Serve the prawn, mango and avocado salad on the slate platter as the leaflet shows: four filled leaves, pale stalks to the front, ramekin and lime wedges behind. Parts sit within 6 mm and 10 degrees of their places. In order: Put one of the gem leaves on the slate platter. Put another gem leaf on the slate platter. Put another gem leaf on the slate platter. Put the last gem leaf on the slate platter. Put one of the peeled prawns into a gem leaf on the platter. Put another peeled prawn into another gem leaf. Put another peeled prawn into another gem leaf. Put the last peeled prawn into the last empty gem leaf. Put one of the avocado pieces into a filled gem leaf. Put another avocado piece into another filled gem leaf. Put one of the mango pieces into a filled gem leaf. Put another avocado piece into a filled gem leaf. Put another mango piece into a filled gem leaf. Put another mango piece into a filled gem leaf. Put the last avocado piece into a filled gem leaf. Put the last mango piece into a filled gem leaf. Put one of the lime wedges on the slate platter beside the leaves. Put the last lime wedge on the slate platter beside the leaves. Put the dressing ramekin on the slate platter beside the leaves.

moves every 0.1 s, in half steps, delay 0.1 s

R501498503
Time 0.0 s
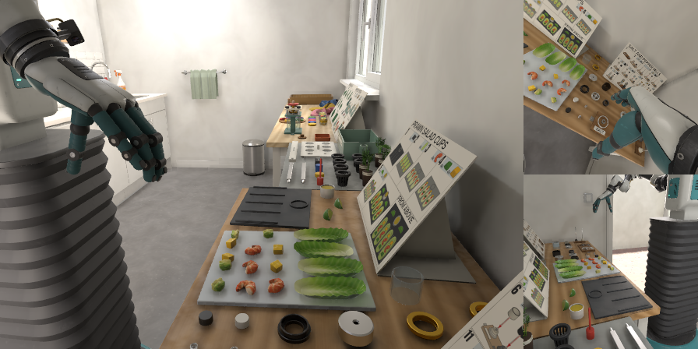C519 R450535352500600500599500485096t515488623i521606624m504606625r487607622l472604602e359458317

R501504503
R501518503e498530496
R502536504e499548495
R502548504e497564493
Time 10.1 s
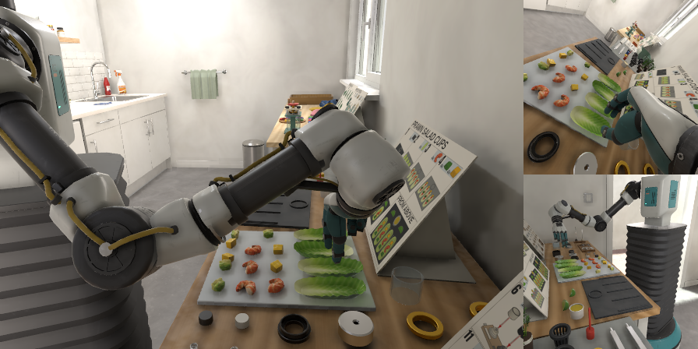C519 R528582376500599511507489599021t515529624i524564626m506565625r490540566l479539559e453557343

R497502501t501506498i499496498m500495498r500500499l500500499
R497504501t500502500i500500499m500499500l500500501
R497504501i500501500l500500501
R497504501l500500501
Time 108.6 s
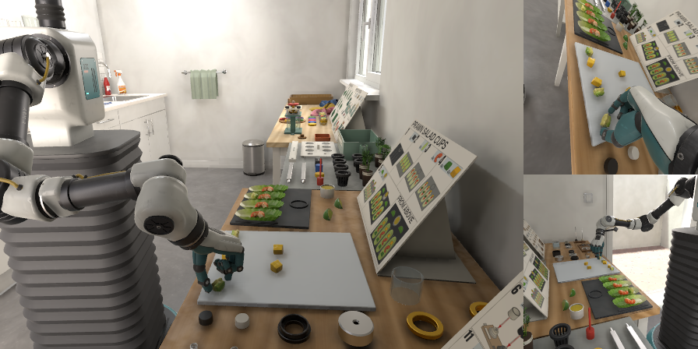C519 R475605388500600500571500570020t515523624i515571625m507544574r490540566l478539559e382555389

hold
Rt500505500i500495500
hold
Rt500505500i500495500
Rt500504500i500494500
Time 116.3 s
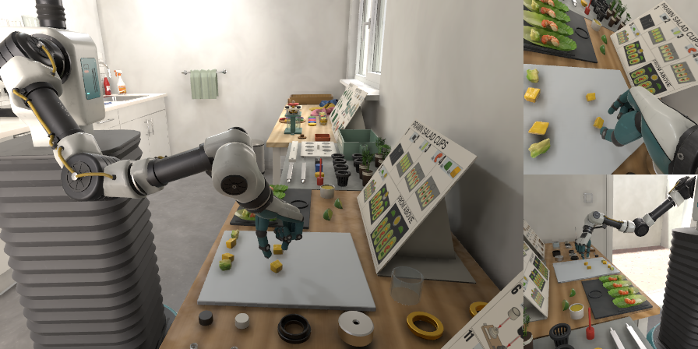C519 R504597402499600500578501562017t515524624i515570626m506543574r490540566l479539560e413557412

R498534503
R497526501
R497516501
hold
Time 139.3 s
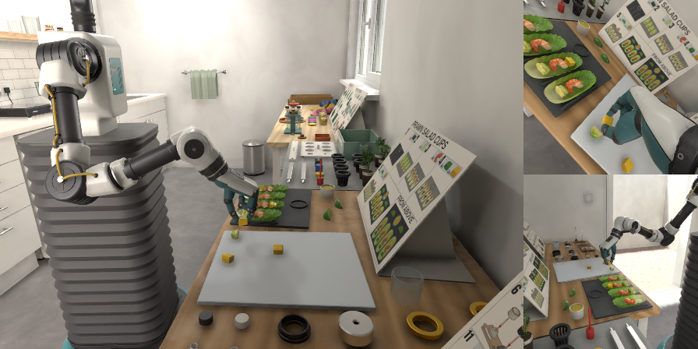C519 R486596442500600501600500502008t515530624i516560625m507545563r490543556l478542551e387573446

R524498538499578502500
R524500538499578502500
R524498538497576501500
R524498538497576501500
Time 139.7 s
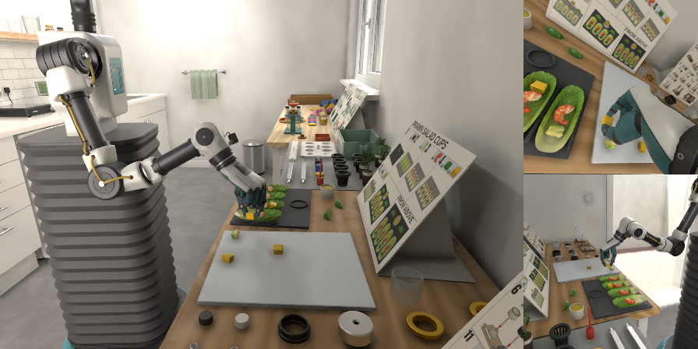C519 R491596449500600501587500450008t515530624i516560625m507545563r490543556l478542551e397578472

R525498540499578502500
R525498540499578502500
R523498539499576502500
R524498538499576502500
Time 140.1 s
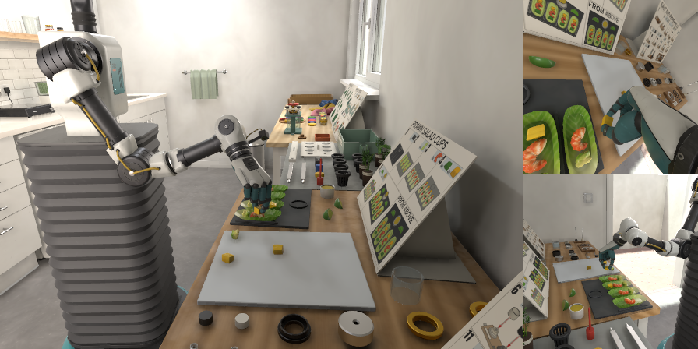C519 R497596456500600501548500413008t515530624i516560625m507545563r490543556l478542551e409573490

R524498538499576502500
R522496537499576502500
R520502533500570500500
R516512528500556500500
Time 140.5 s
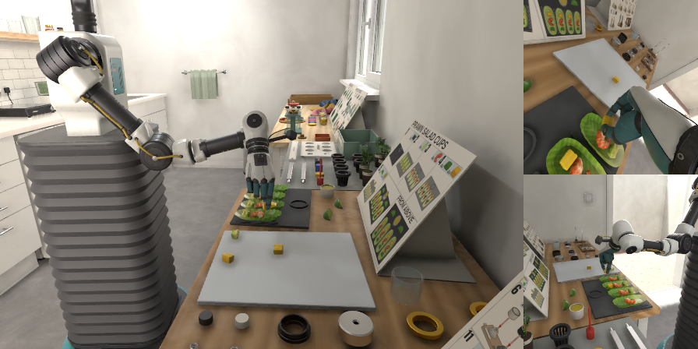C519 R502596463500600500498500400008t515530624i516560625m507545563r490543556l478542551e423562496

R508522519500536500500
R502524508500518500500
R501524503
R499520502501500498500
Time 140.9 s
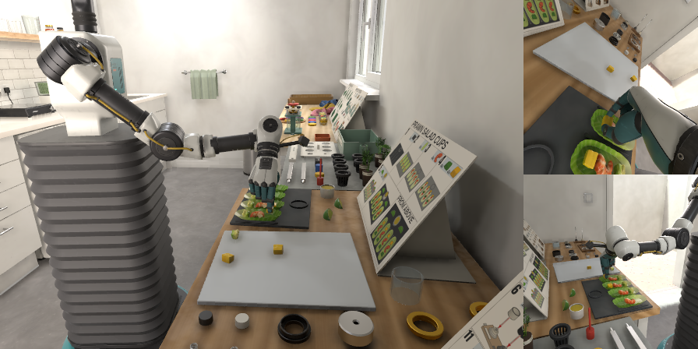C519 R503602465500600500481500402008t515530624i516560625m507545563r490543556l478542551e428558496

R499516502
R497510501
R499504502
hold
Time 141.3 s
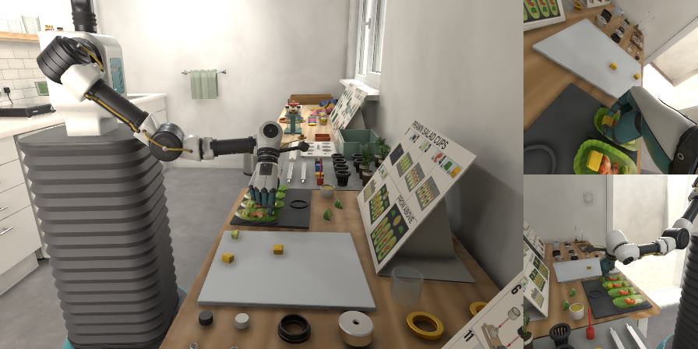C519 R503604465500600500482500402007t515530624i516560625m507545563r490543556l478542551e427559496

hold
Rt501508498i501493498
Rt500503499i500498499
Rt500499500i500501500
Rt500496500i500503500
Ri500504500
hold
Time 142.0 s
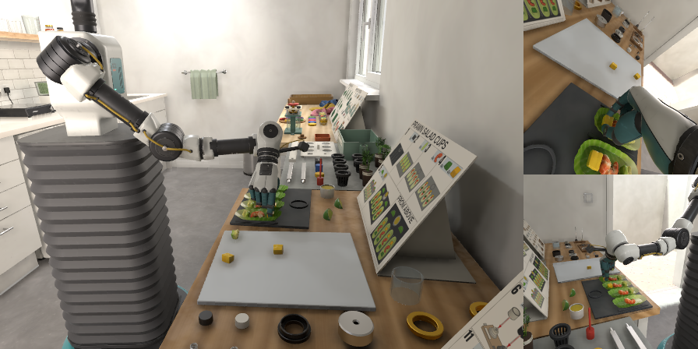C519 R503604465500600500482501402008t515530623i516561625m507545563r490543556l478542551e427559496

Rt500495501
Ri499505501
Rt500494501
R497494501t500493501i498506501
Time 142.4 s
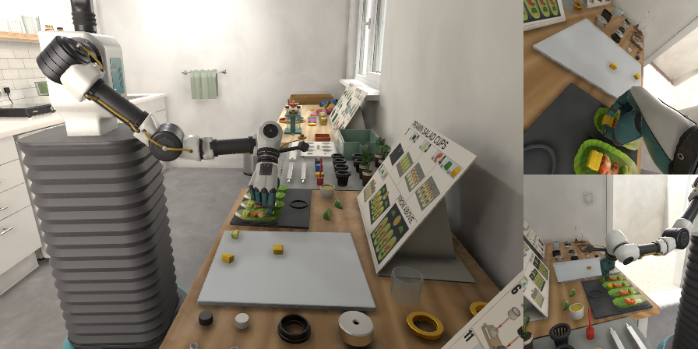C519 R503604465500600501482501402008t515530623i516561624m507544563r490543556l478542551e427559496

R497486501t500492501i498507501
R499476502i498507502
R497466498500496500500t501493501i499507502
R482460471500480500500t501497501i500502501
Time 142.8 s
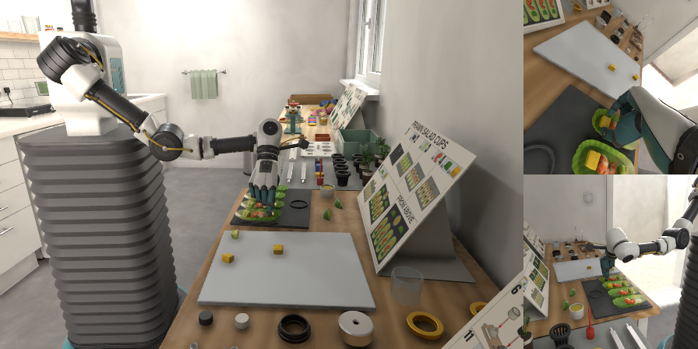C519 R503601465500600501483501402019t515522624i514568626m507544563r490543556l478542551e427559496

R467460438500462500500t500503500i500499499m500500503r500500503l501498502
R451474406498442499500t500505500m500499504r500499504l500499502
R443488389498430499500i500499499m500499505r500498507l500499504
R438496381497426501500l500499503
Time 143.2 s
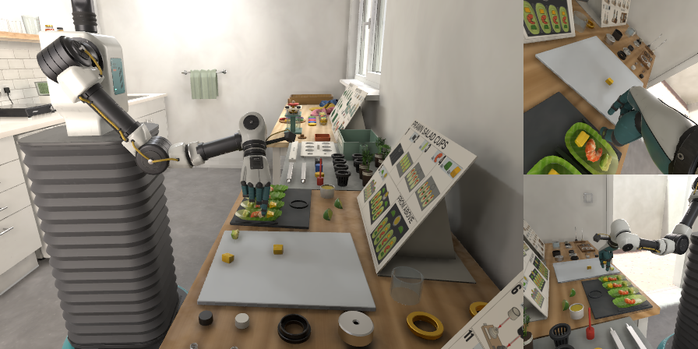C519 R495596448500600501519501402015t516525625i515567625m507543566r490541560l478541553e414571485

R441494384498426499500m500498504r500500504l501498505
R446494391498430499500m500498504r500500502
R448494399500434500500r500500502l501499503
R452496409500438500500m500500502l500500502
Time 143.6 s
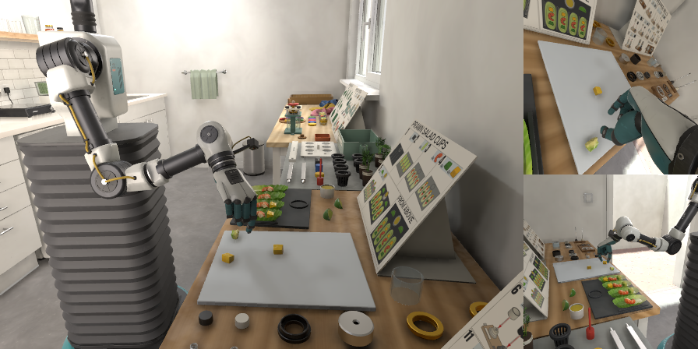C519 R484596425500600500563500423013t516526625i515567625m507541571r490541565l479539558e393575455

R454496417500444500500r500500501
R467496443500460500500m500501501l500500501
R483494474m500501501
hold
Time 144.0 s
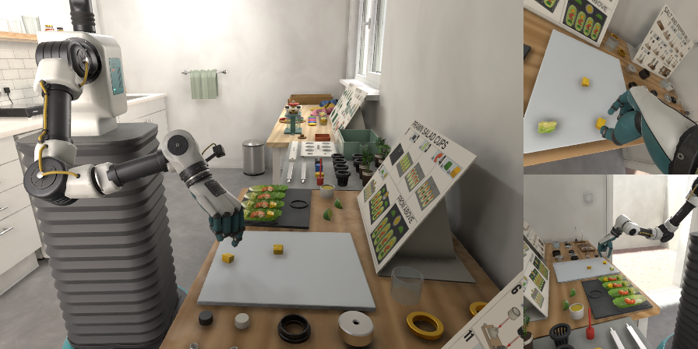C519 R477596412500600500583500444014t516526625i515567625m507542572r490541566l479539560e378565431

R502496504500500500500m499501501
R502498501m499501501
Rm500501501
R498502499t499498500i500502500m500501502
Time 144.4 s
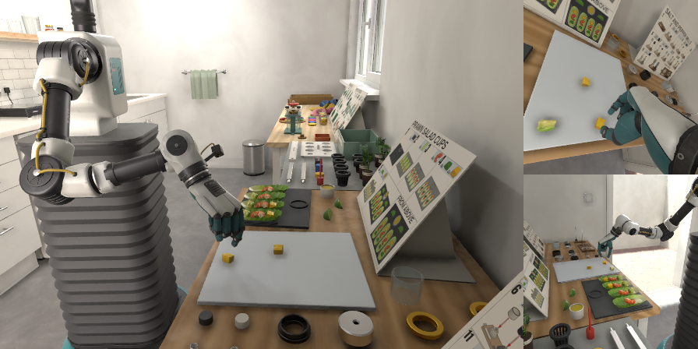C519 R477596412500600500583500444014t516526625i515568625m506543573r490541566l479539560e378564430

R499514502
R500526500
R500534500
R499534502
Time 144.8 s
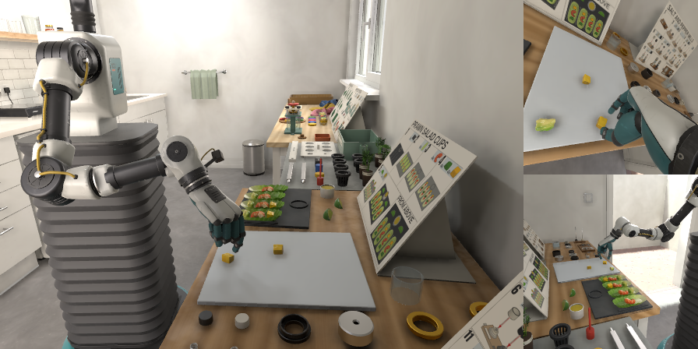C519 R477601412500600500583500444017t515524625i515570625m506543574r490541566l479539560e378566433

R499526502
R499514502
R499506502
hold
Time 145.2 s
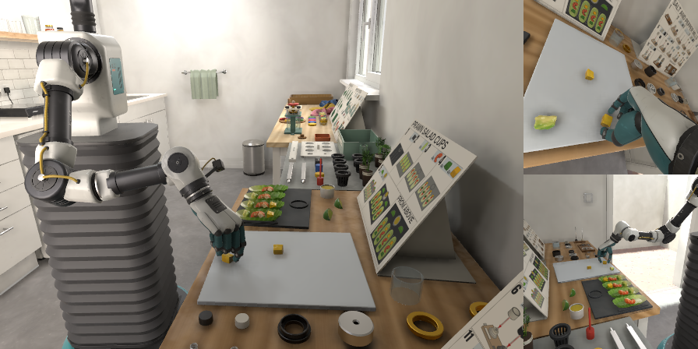C519 R477605412500600500583500444018t515524625i515570625m506543574r490541566l479539560e377568435

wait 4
R501494503
hold
hold
hold
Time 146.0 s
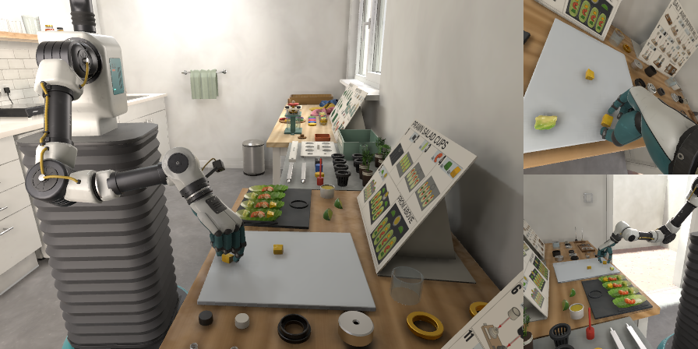C519 R477605412500600500583500444018t515524625i515570625m506543574r490541566l479539560e377568435

Rt500506500i500496500
hold
Rt500506500i500495500
Rt500505500i500495500
Rt500505500i500495500
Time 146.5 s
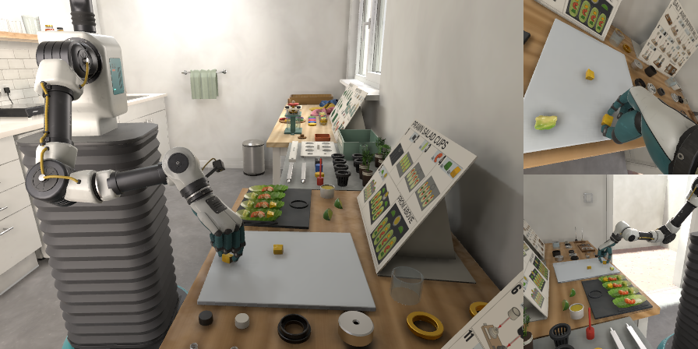C519 R477605412500600500583500444010t515530625i515566625m506543574r490541566l479539560e377568435

Rt500501500i500499500
Rt501505498i501496498m500500499
Rt501509497i502491497m500500497r500500498l501500498
Rt501512496i502489497r500500497
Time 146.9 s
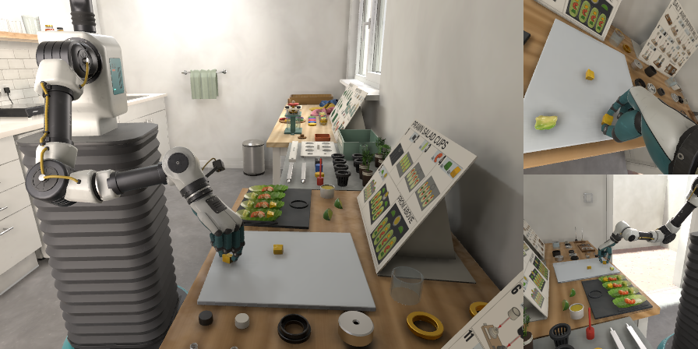C519 R477605412500600500583500444007t515532625i515564625m506543574r490541566l479539560e377568435

Rm500500497l501500497
Rm500500497r500500497l501500497
Rt501510497m500500497r500500497
Rm500500497l500500498
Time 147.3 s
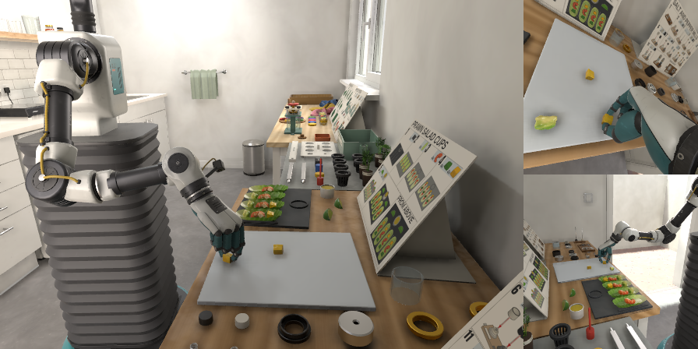C519 R477605412500600500583500444006t515533624i516563625m506544570r490541562l479539556e377568435

Rm500500497r500500497l500500498
R499492502
R499484502m500500497r500501497l500501498
R499476502
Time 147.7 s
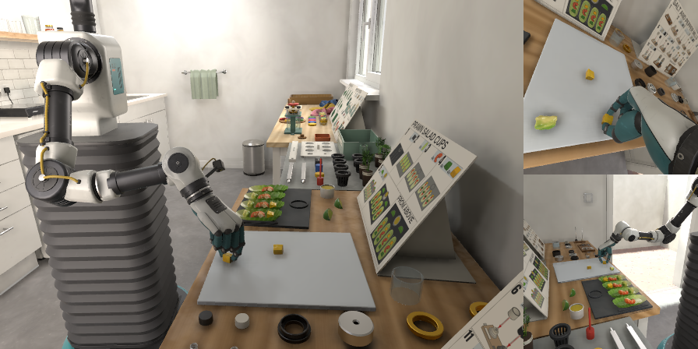C519 R477604412500600500583500444006t515533624i516563625m506544567r490540559l479539554e377568434

R499470502m500500497r500501498l500501498
R511464521500512500500
R526462550500532500500
R541470580500550500500t502509497m500501499r499501499l500501499
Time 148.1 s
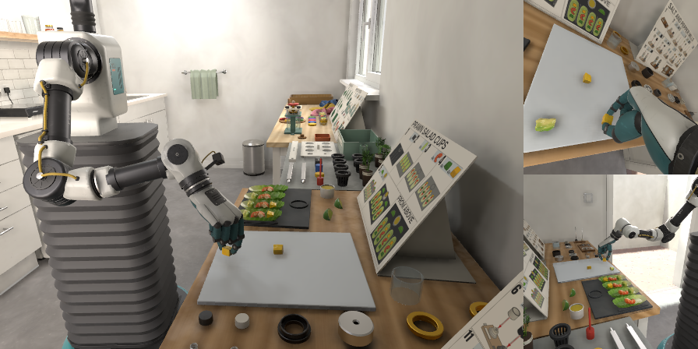C519 R478598414500600500580500439006t515533624i516563625m507544563r490541557l479540552e383570439

R548484596500560500500
R550494607500566500500
R555498614499570502500
R558498621499574502500
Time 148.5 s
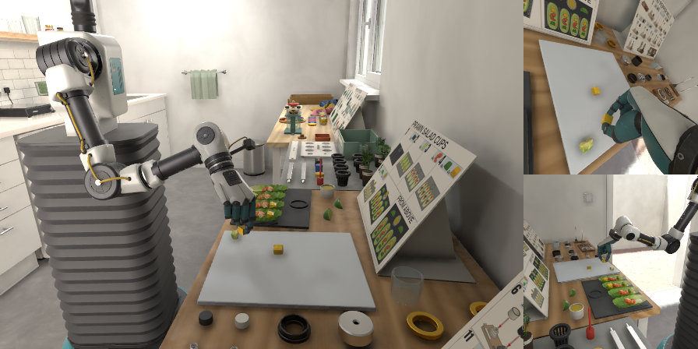C519 R488596433500600501548500412006t516533624i516563625m507545563r490542556l478541551e404575472

R561496625500576500500
R558496621500574500500
R550496604500564500500
R538496581500550500500
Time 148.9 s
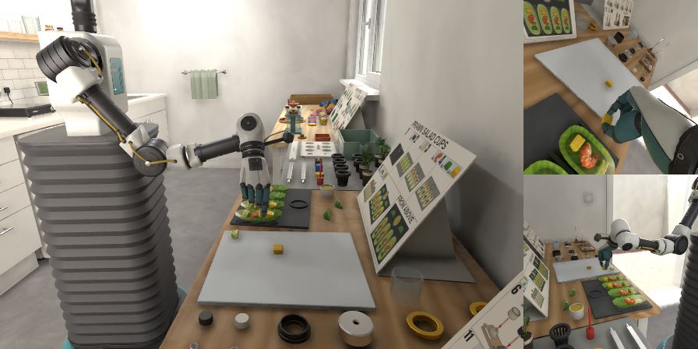C519 R500596457500600501498501400006t516533624i516563625m507545563r490542556l478541551e424562493

R518496544500528500500
hold
R496496502
hold
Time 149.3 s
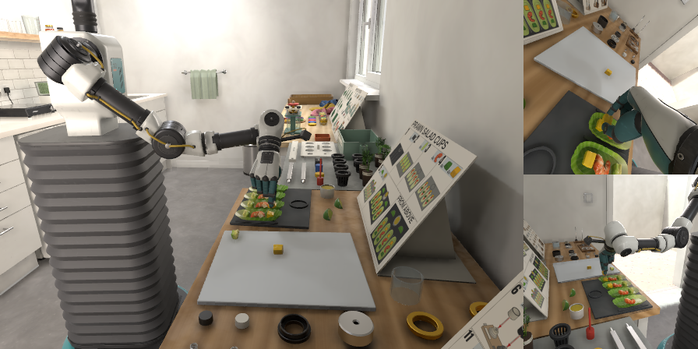C519 R504596465500600500480500402006t516533624i516563625m507545563r490542556l478541551e429557496

hold
B501506500
B502519500
B504534501
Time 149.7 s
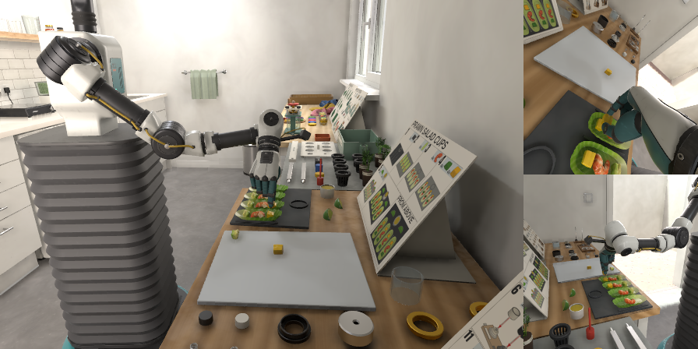C519 R504596466500600501481501402006t516533624i516563625m507545563r490542556l478541551e429557499

B506546501
B508553501
B508553501
B506546501
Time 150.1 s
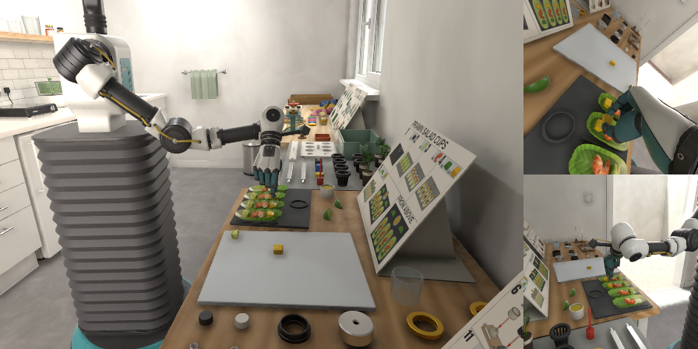C519 R507596488500600500481500402006t516533624i516563625m507545563r490542556l478541551e432557521

B504534500
R496498488 B502518500
hold
hold
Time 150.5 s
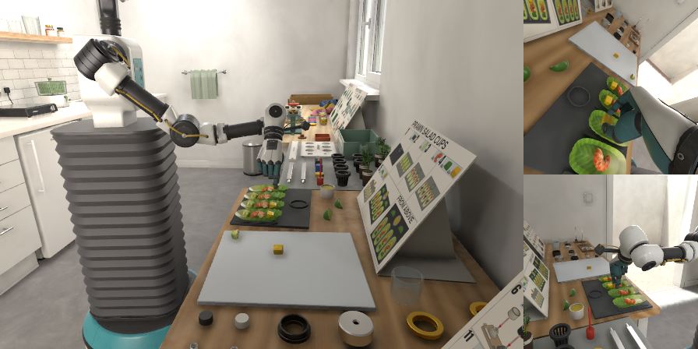C519 R509596500500600500481500402006t516533624i516563625m507545563r490542556l478541551e433557529

hold
hold
hold
hold
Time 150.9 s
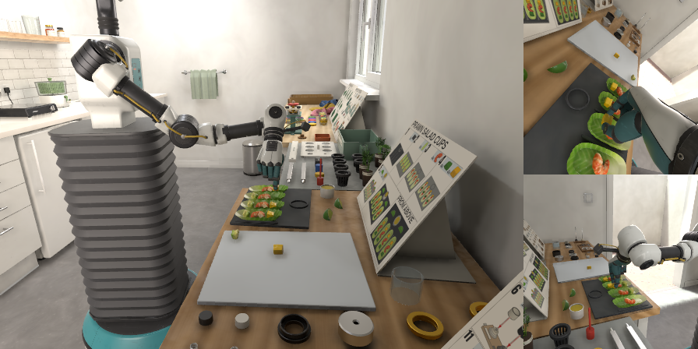C519 R509596499500600501481501402006t516533624i516563625m507545563r490542556l478541551e434557530

hold
hold
hold
hold
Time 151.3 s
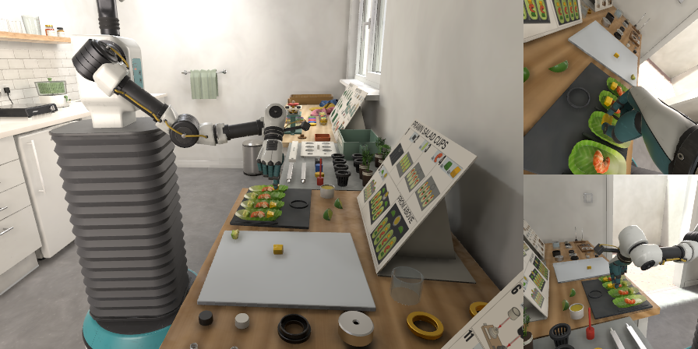C519 R509596499500600501481501402006t516533624i516563625m507545563r490542556l478541551e434557530

R498508503
R499522506
R497532505
R498532503
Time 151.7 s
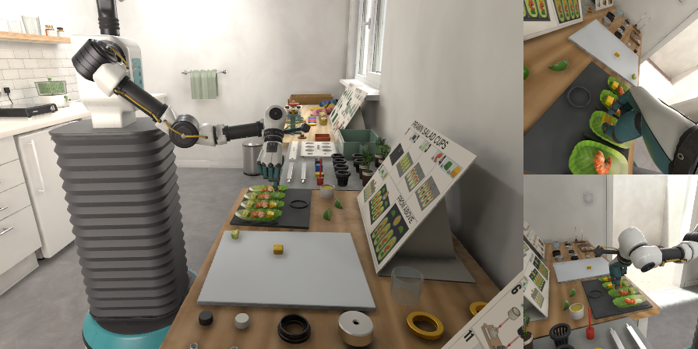C519 R509599499500600500481500402006t516533624i516563625m507545563r490542556l478541551e433557530

R497526501
R497516501
R499506502498500499500
R499500502
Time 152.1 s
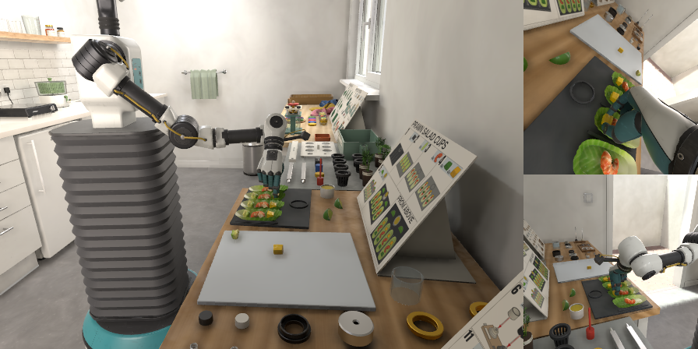C519 R508604499500600500481500402006t516533624i516563625m507545563r490542556l478541551e433558529

hold
hold
Rt500504499i500495499
Rt501500500i500500501
Rt500498500i500502500
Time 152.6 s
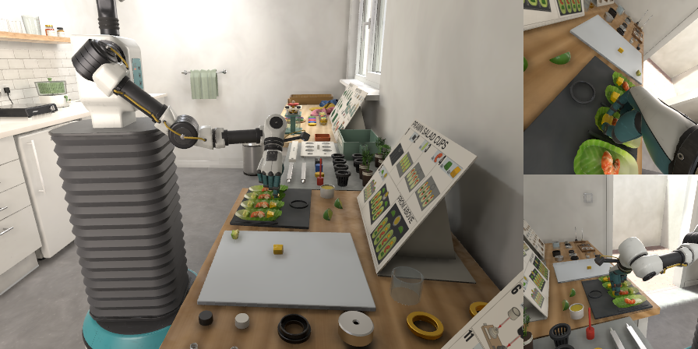C519 R509604499500600500481500402006t515533624i516563625m507545563r490542556l478541551e433558529

Rt500496500i500504500
hold
hold
Rt500496501
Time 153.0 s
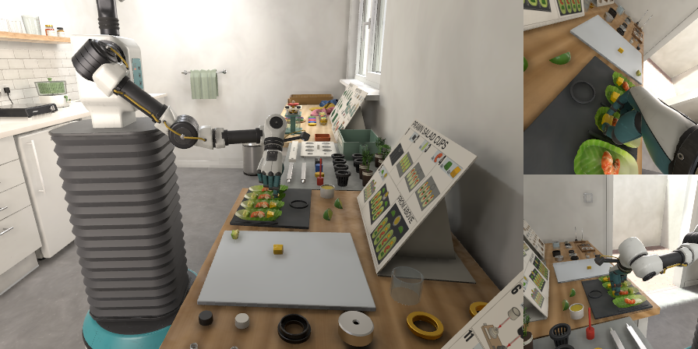C519 R509604499500600500481500402007t516533623i516563625m507545563r490542556l478541551e433558529

Rt500495501i500505501
R497494501
R497490501t501494501i500506501
R499482502i499506501
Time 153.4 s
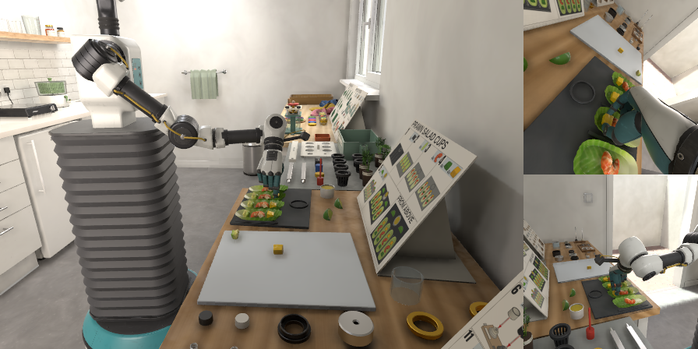C519 R508604499500600500481500402009t516531623i516565625m507545563r490542556l478541551e433558529

R499472502t500494501i499506500
R491462488t500496501
R476458458500498500500t499499501i500498500m500499504r500500503l500500502
R462466426t499501500m500498507r500499504l500499503
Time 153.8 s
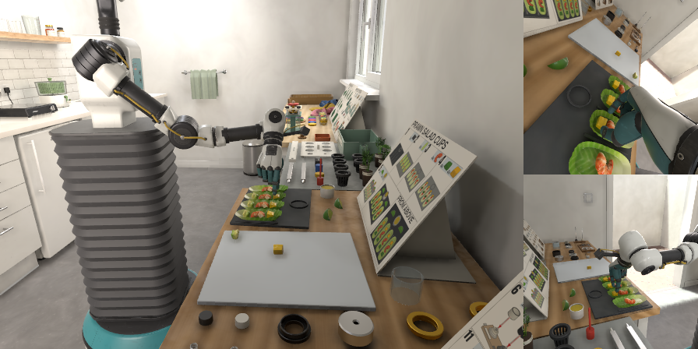C519 R507598496500600500482500402017t516525624i515570625m507544563r490542557l478541551e432559528

R450480405500496500500t499501500m500499509r501497505l501498506
R445492393500494500500r500499506l500499504
R443496389m500501504l500500503
R445496390499496502500i499500500r500501503l500500503
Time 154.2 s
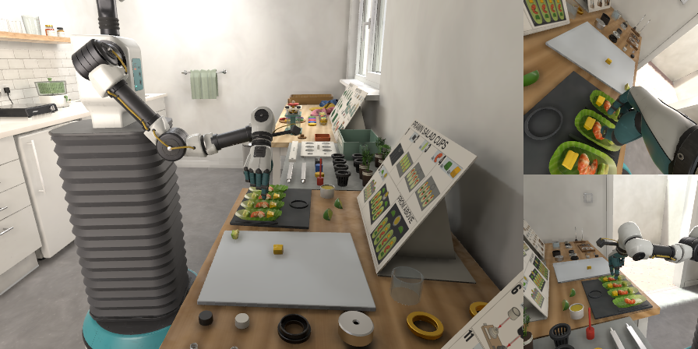C519 R497596474501600500485501401014t515526624i516567626m507543572r490540563l478540557e423567514

R445496393499496502500m500500502r500500502l501500502
R445496390500494500500
R445496390498494499500l501500501
R448496399r500500501
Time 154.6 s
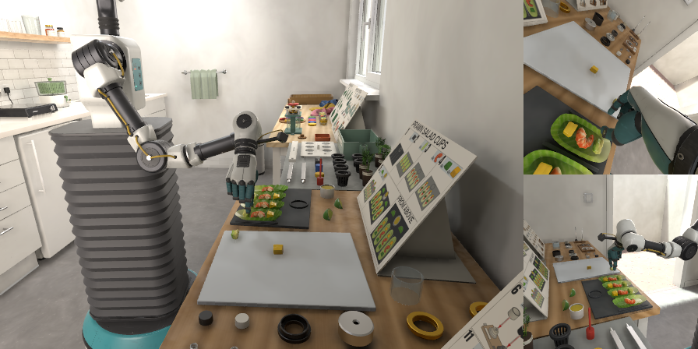C519 R486596452500600500488500401014t515526624i515568626m507543574r490540565l479540559e413571495

R455494415500496500500
R468494441
R484496472
R496496495
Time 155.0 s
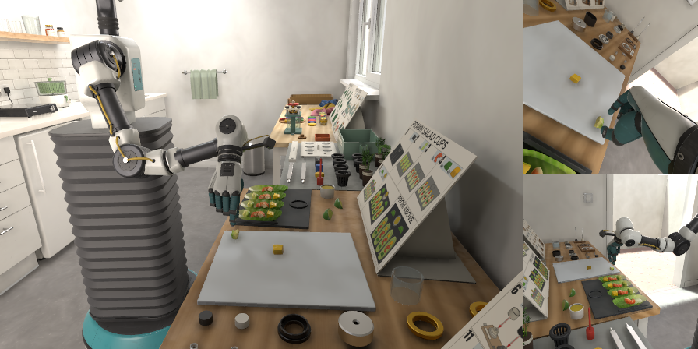C519 R479596439500600501490501400014t515526624i515568626m507543574r490540566l479539559e406569482

hold
hold
R499510502t500496500i500503500
R499526502
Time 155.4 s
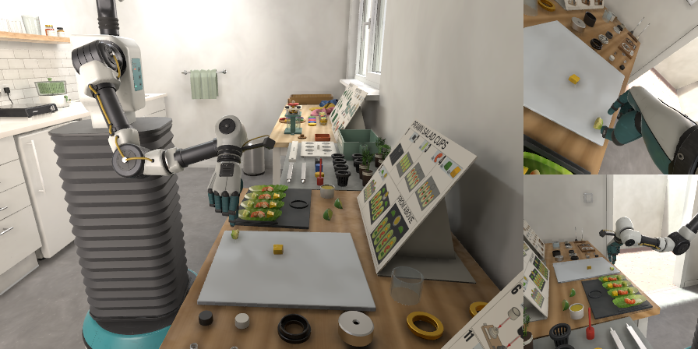C519 R479596439500600500490500400015t515526624i515568626m507543574r490540566l479539559e406570482

R499536502
R498534503
R498526503
R497516501
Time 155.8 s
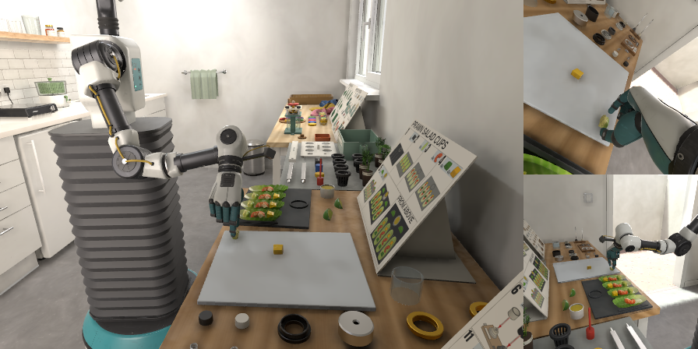C519 R479604439500600500490500400020t515522624i515571626m507543574r490540566l479539559e405571484

hold
R499500502
hold
hold
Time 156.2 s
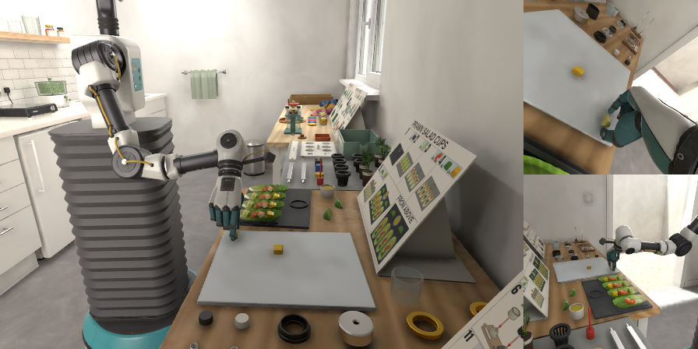C519 R479605439500600500490500400020t515522624i515571626m507543574r490540566l479539559e405571484

hold
Rt500506500i500494500
hold
Rt500506500i500494500
Rt500505500i500494500
Rt500501500i500498500
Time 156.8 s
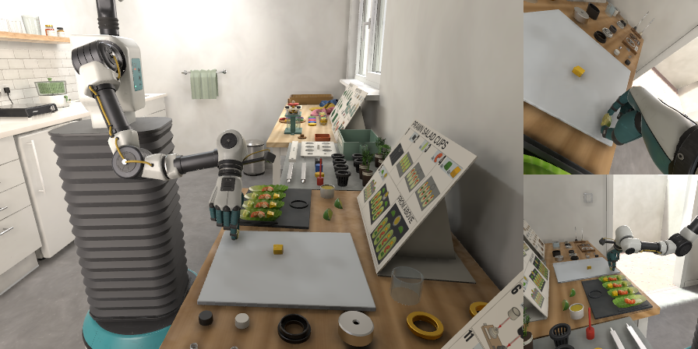C519 R479605439500600500490500400012t515528625i515565626m507543574r490540566l479539559e405571484

Rt501505498i501494498m500500499r500500499
Rt501509497i502490496m500500497r500500497l500500497
Rt501512496i502488496
Rm500500497r500500497
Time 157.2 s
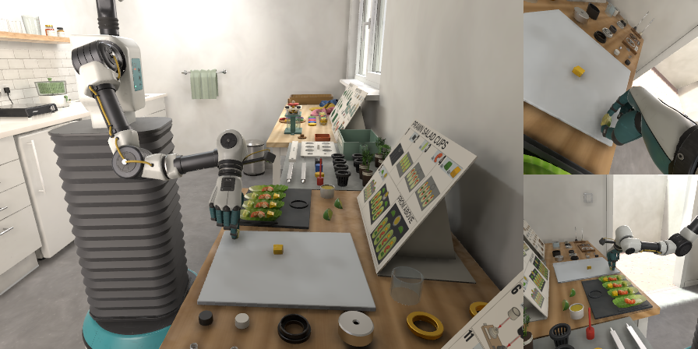C519 R479605439500600500490500400009t515529624i516563625m507543572r490540564l479540557e405571484

Ri501490497m500500497r500500497l501501498
Rm500500497l501501498
Rt500510498m500500497r500500497l501501498
Rm500500497r500500497l500500498
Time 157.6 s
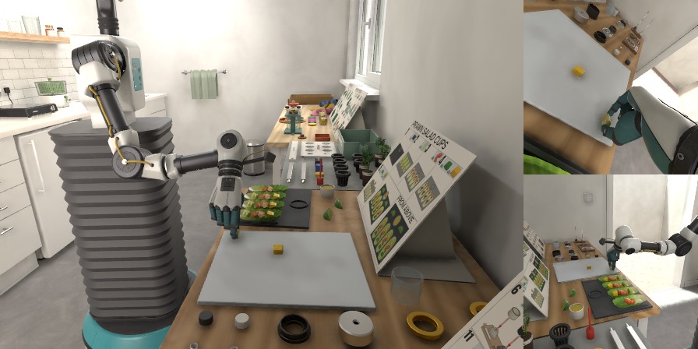C519 R479605439500600500490500400009t515529624i515563625m507543568r490540561l479540555e405571484

R497494501
R497488501m500500497r500501497l500500498
R499480502
R499472502
